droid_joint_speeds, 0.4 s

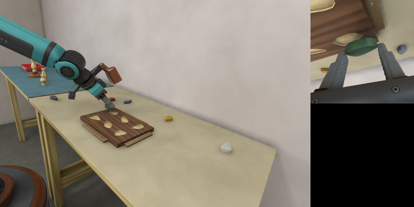R joints 33 -16 132 28 28 -40, 533 -244 57, 63 -14 -76, 23 97 1, 49. Camera 105 -822 327, 76 56 -34, 62 -78 9

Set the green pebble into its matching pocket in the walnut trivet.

[0.03, 0.05, 0.01, -0.01, -0.08, 0.03, 0.58]
